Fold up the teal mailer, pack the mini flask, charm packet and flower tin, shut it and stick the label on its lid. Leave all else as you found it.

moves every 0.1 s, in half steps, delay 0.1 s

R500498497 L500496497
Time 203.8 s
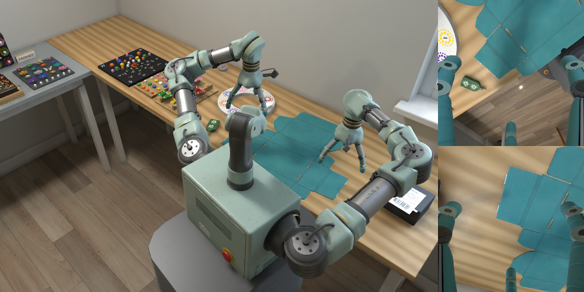C541 R603731487500600500438500578142t500418647i571541647m429541647e618672418 L523705537500600500562500422142t500582647i571459647m429459647e459674540

B500504505
B501516517
B502531533
B502544547
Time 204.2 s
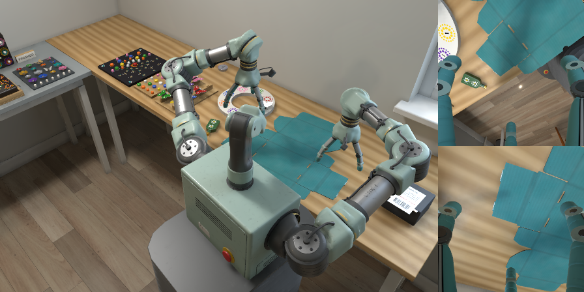C541 R600731491499600500435499576142t500418647i571541647m429541647e616672422 L518704539499600501564501423142t500582647i571459647m429459647e455674541

B501551554
B501551555
L498496493 B501545548
B501533536
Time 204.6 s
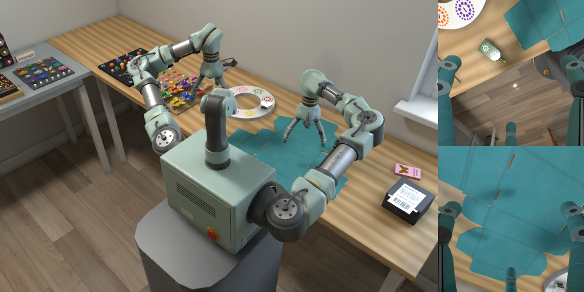C541 R571731523500600499425501566142t500418647i571541647m429541647e601672453 L484706558500600499575499434142t500582647i571459647m429459647e424674548

B501517519
hold
hold
hold
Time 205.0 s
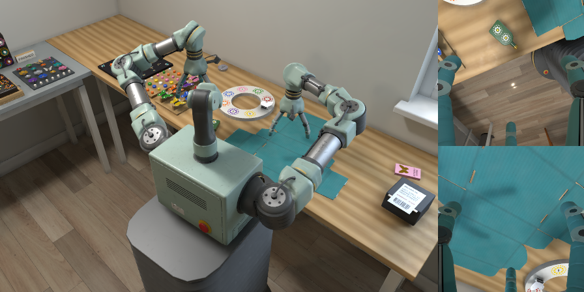C541 R563731530500600500422500562142t500418647i571541647m429541647e593672465 L474705560500600500578500438142t500582647i571459647m429459647e411674550

hold
hold
hold
hold
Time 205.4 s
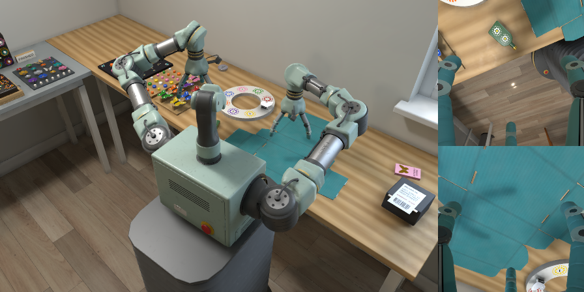C541 R563731530500600499422501562142t500418647i571541647m429541647e592672466 L473705561500600500578500438142t500582647i571459647m429459647e410674549

hold
hold
hold
hold
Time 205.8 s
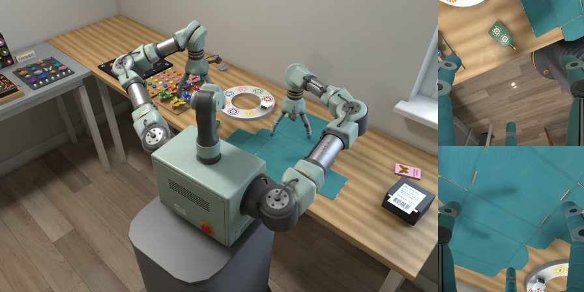C541 R563731530500600500422500562142t500418647i571541647m429541647e592672466 L474705560500600500578500438142t500582647i571459647m429459647e410674550

hold
Lt500492504i495502502m505503502
Lt500460510i483508507m516509507
Lt500428506i463518510m536521510
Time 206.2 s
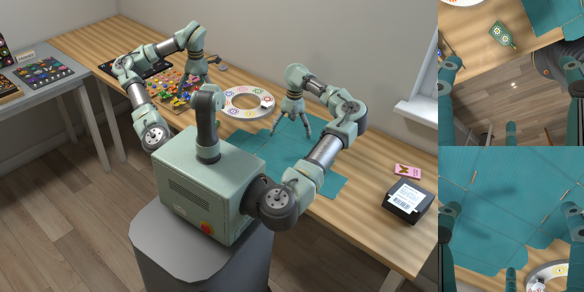C541 R563731530500600500422500562142t500418647i571541647m429541647e592672466 L474705561500600500578500438131t500568652i565461649m434462649e410674550

Lt500409486i453523507m545527507
Lt500425474i458521502m540524502
Lt500458477i475513499m523514499
Li489506499
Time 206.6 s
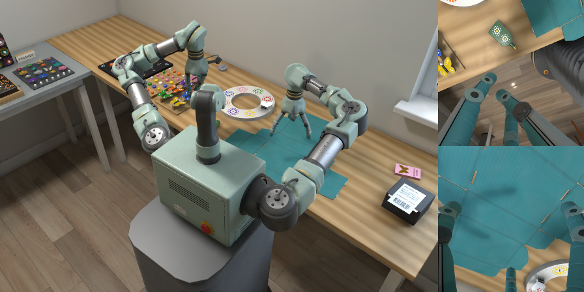C541 R563731530500600500422500562142t500418647i571541647m429541647e592672466 L474705561500600500578500438035t500476638i521483657m477487657e410674550

Lt500498499i495503498m505503498
Lt500510507i493506490m507504490
Lt500522513i497505472m505502472
Lt500523511i504502459m499498459
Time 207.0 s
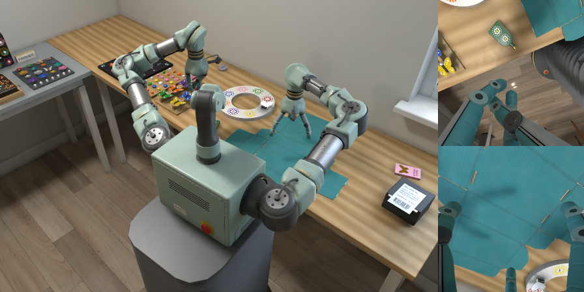C541 R563731530500600500422500562142t500418647i571541647m429541647e592672466 L474705561500600500578500438011t500478639i506493644m491496643e410674550

Lt500519507i509498468m493495468
Lt500520508
Li502497490m498497491
Lt500505502i502498495m498499495
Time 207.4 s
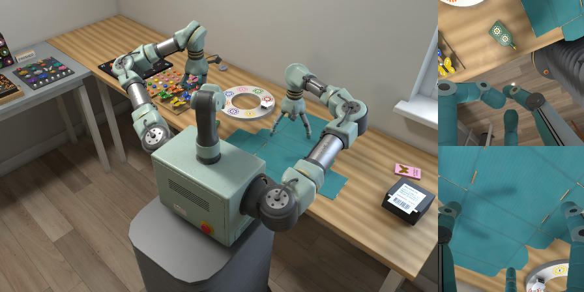C541 R563731530500600500422500562142t500418647i571541647m429541647e592672466 L474705561500600500578500438009t500496646i515492612m485491612e410674550

hold
Rt500509504i496498502m504498502
Rt500540510i480490508m519488508
Rt500571506i459480510m540477510
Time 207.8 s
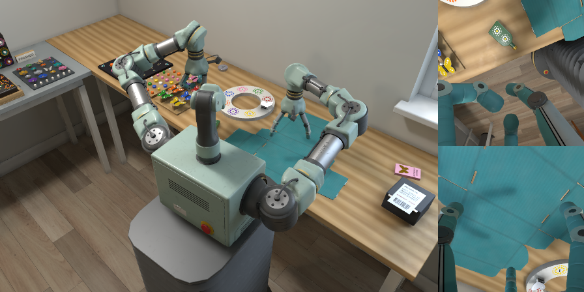C541 R563731530500600500422500562140t500424650i568540648m432540648e592672466 L474705561500600500578500438010t500500647i516490608m484491608e410674550

Rt500590486i449475506m549471506
Rt500574474i464483502m534480502
hold
hold
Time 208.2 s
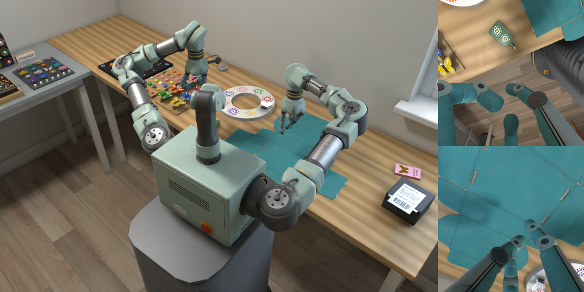C541 R563731530500600500422500562035t500528635i519516657m479512657e592672466 L474705561500600500578500438010t500500647i516490608m484491608e410674550

Rt500502498i496497498m504498498
Rt500490507i494494490m507496490
Rt500481512i494493473m506497473
Rt500473514i503498458m499501458
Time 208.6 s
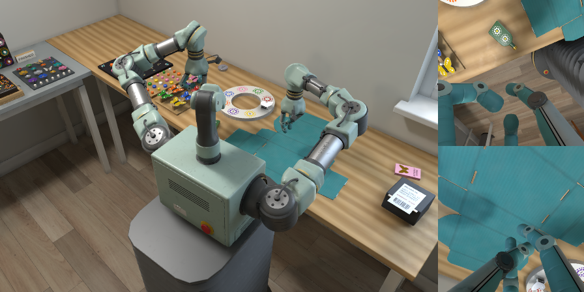C541 R563731530500600500422500562019t500525636i510510650m488507650e592672466 L474705561500600500578500438010t500500647i516490608m484491608e410674550

Rt500478509i508502464m494504464
Rt500485507i503504480m497504481
Rt500493502i503502492m498503493
Rt500497500i502501497m498501497
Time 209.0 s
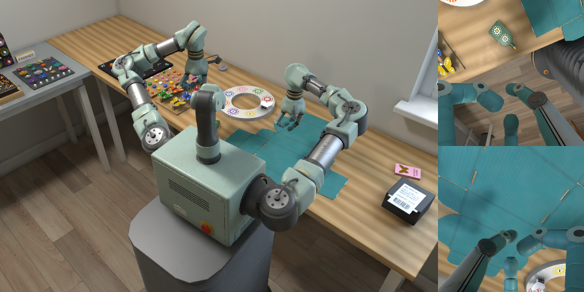C541 R563731530500600500422500562009t500503646i515509611m485509611e592672466 L474705561500600500578500438010t500500647i516490608m484491608e410674550

hold
hold
L502498497500498500500
L504498498500494500500
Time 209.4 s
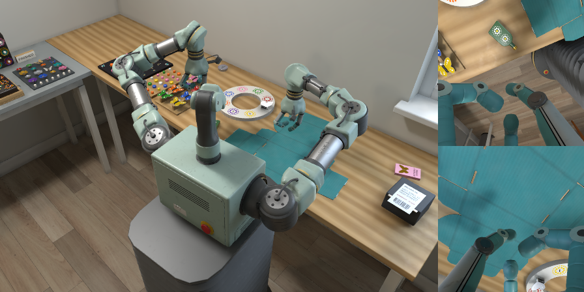C541 R563731530500600500422500562010t500500647i517510608m483509608e592672466 L474705561500600500578500438010t500500647i516490608m484491608e410674550

L508500499500490500500
L512502501500484500500
L513504503500480500500e513498505
L516504502498474499500e513498505
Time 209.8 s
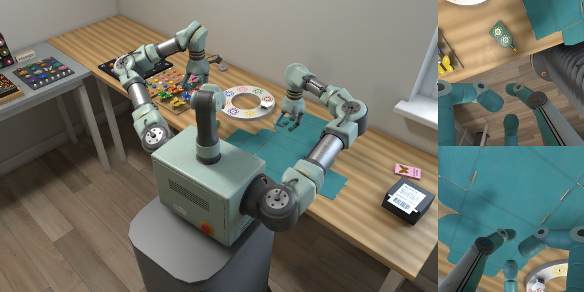C541 R563731530500600500422500562010t500500647i517510608m483509608e592672466 L475706561500600500582500443010t500500647i516490608m484491608e411674550

L518506504498470499500e516496505
L522508504498466499500e519500508
L525510507498462499500e521502509
L529510508497458500500e525498510
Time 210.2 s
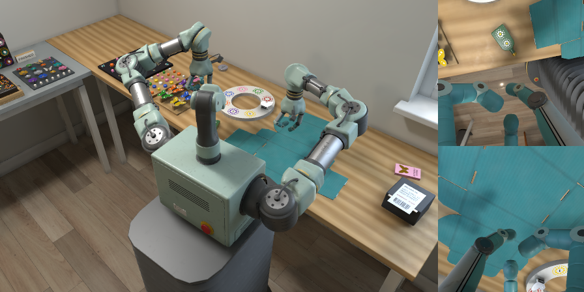C541 R563731530500600500422500562010t500500647i517510608m483509608e592672466 L478707562501600498591499459010t500500647i516490608m484491608e413674551

L532512507497454500500e527500511
L533514506496450499500e531502512
L536516506497446498500e531504512
L538518507496442499500e530504511
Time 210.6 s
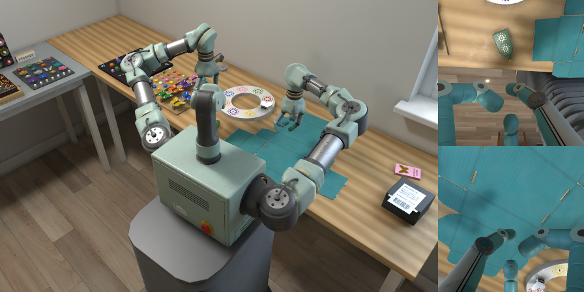C541 R563731530500600500422500562010t500500647i517510608m483509608e592672466 L484710564502600497599498486010t500500647i516490608m484491608e417674552

L541520506496438499500e533502510
L543520506496436499500e533502510
L545522507496434499500e533504510
L546522506493432499500e537506511
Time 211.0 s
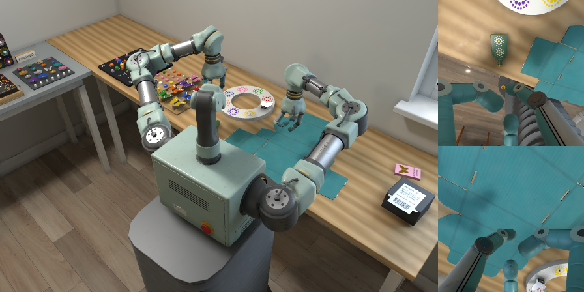C541 R563731530500600500422500562010t500500647i517510608m483509608e592672466 L491714566504600495597498522010t500500647i516490608m484491608e422674554

L548526507493430499500e537508511
L549526505492428501500e540508511
L550528504492426501500e540510511
L550528501492426501500e541506509
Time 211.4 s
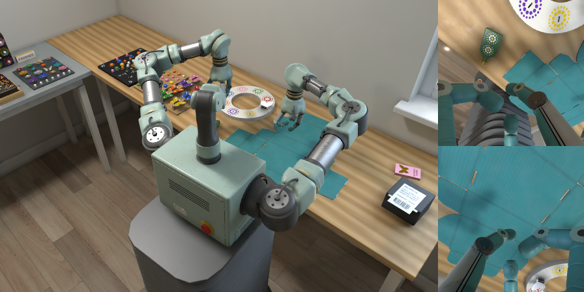C541 R563731530500600500422500562010t500500647i517510608m483509608e592672466 L501719567506599491576501565010t500500647i516490608m484491608e430675556

L550528501490426500500e541508509
L550528501489426501500e539510508
L550528501489426501500e539512508
L548530500488426503500e538512507
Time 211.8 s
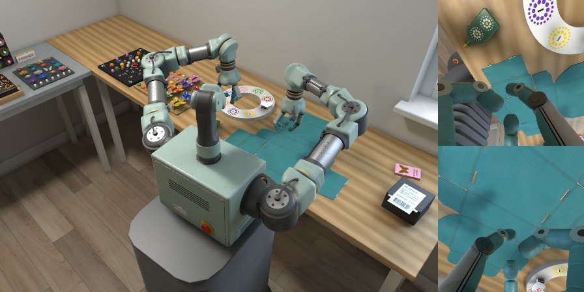C541 R563731530500600500422500562010t500500647i517510608m483509608e592672466 L509725568510599488541507591010t500500647i516490608m484491608e436677557

L548528500488428503500e536512506
L548528497488428503500e535510504
L545528497488430503500e535512504
L544526496488434503500e535514504
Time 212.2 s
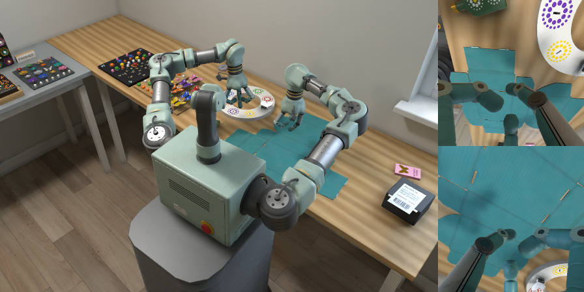C541 R563731530500600500422500562010t500500647i517510608m483509608e592672466 L518730568514598486499514599010t500500647i516490608m484491608e442678558

L541526496486436502500e535514504
L541524496488440503500e533514503
L537522496488442503500e533512503
L535520494488446503500e529514502
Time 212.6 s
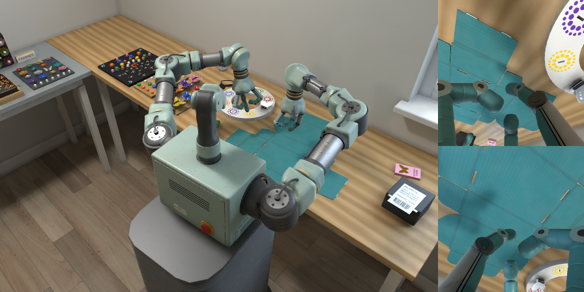C541 R563731530500600500422500562010t500500647i517510608m483509608e592672466 L525735568517597484463522591010t500500647i516490608m484491608e447680559

L532520495488452503500e527510501
L529518495490456503500e527510501
L525516497490460503500e523508500
L524514496492464501500
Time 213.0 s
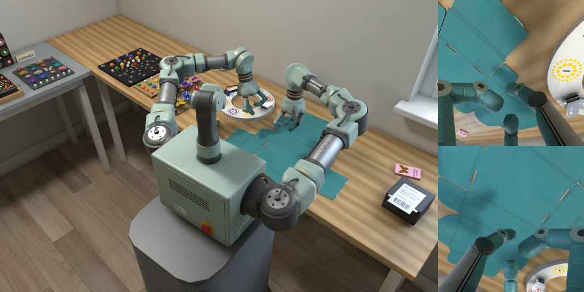C541 R563731530500600500422500562010t500500647i517510608m483509608e592672466 L531739568520596482440526575010t500500647i516490608m484491608e450681559

L519510495492470501500
L517508495493476502500
L512506497496480502500
L510504497497486500500
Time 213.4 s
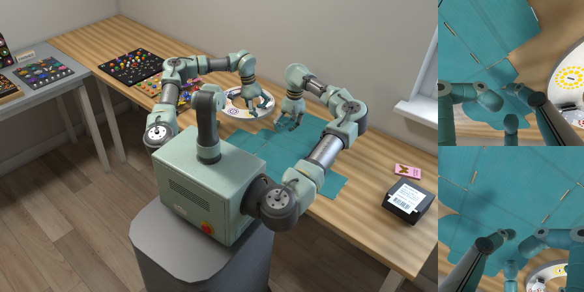C541 R563731530500600500422500562010t500500647i517510608m483509608e592672466 L533741567522596481429529564010t500500647i516490608m484491608e452683559

L505500497497490500500
hold
hold
hold
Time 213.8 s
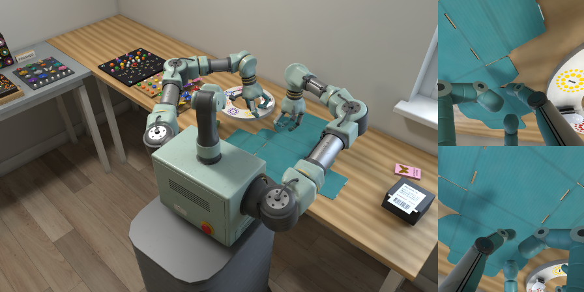C541 R563731530500600500422500562010t500500647i517510608m483509608e592672466 L534742567523596481425530559010t500500647i516490608m484491608e453684559

hold
hold
L501496493
L501494493
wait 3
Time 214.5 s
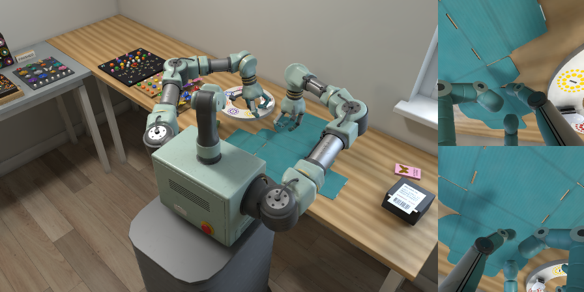C541 R563731530500600500422500562010t500500647i517510608m483509608e592672466 L534741567523596481425530559010t500500647i516490608m484491608e453683559

R548514474505500507500 L500536497
R594530452509500512500 L500572497503500500500e508534503
R634544432513502515500 L500590497e509548505
R641546427515500517500 L504570495e510538503
R640544429515500517500 L500540497
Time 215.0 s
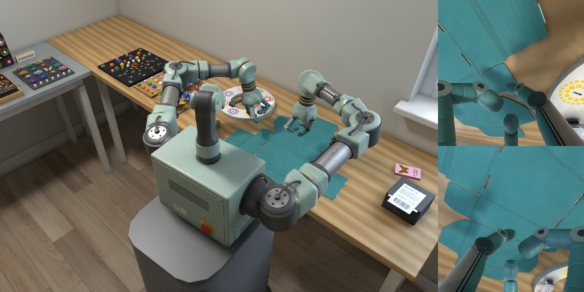C541 R578737523494600505422492562010t500500647i517510608m483509608e608681450 L535753567523596482425529560010t500500647i516490608m484491608e453689560

R634546430515500517500 L497516498
R622554435515500517500
R604566445513500515500
R572574463512500514500
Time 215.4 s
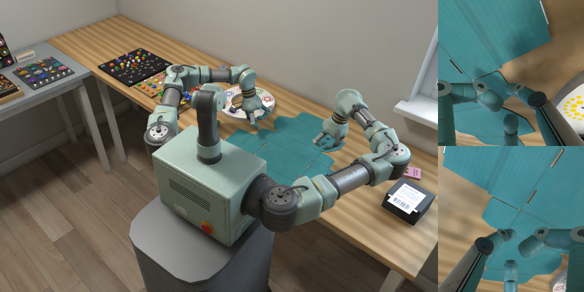C541 R598744513484598513423480561010t500500647i517510608m483509608e617690435 L534756567523596482425529560010t500500647i516490608m484491608e453691560

R539570480509500512500
R511546493
R500520497
hold
